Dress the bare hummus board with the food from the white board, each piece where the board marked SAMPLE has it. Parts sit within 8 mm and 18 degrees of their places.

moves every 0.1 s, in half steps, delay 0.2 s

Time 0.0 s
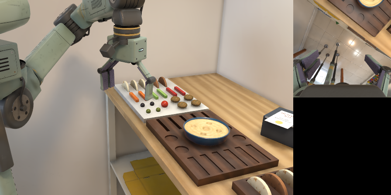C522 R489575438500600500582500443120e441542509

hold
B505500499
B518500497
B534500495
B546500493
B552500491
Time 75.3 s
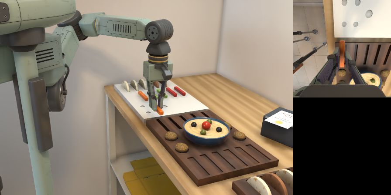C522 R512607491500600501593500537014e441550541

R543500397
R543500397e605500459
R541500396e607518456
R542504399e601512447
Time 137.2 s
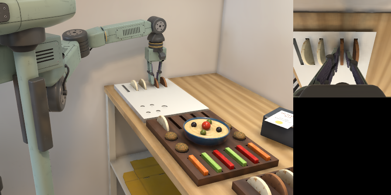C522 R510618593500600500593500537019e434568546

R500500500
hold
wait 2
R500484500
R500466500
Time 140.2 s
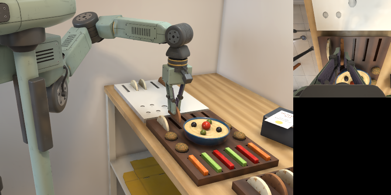C522 R526611495500600501593500537008e448552540

R500500500
hold
hold
R500504500
R501508498
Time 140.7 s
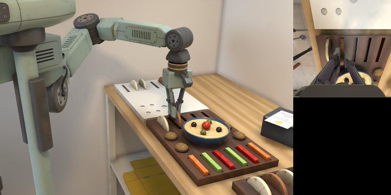C522 R526612495500600500593500537008e448553540

R501512498
R500512500
R500512500
R500512500
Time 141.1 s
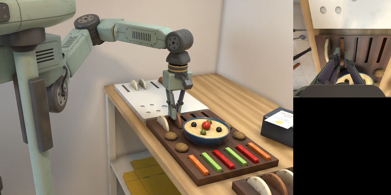C522 R526614495500600500593500537008e448554541

R500510500
R500510500
hold
hold
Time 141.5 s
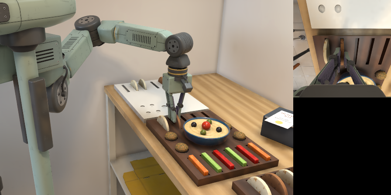C522 R526617494500600500593500537008e448555541

hold
R500500500500500500508
hold
hold
hold
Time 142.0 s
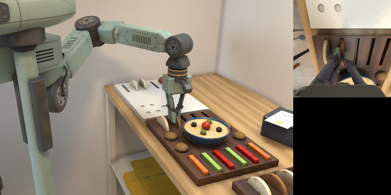C522 R526617494500600500593500537010e448555541

hold
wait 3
R500484500
R500464500
R500436500
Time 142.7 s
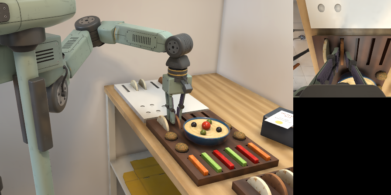C522 R526617494500600500593500537017e448554541

R497420505
R485430535
R471452566500500500503
R461474589
